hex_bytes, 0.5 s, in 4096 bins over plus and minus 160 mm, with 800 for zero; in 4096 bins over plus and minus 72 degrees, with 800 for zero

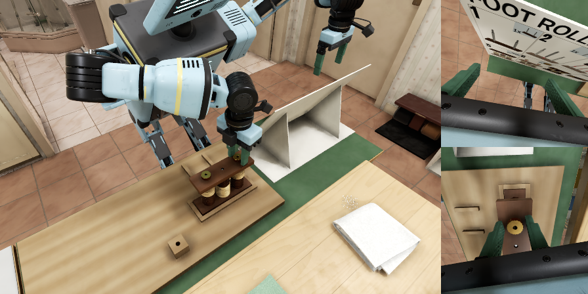R 35 544 509, 0 100 1, 72 1 -69, 36. L 350 450 832, 0 100 0, -77 0 -64, 110. Base. Camera 702, -2 71 71, 100 2 0

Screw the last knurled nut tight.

8027FA7F68017FC1D5AB2800800800800800800000800800800
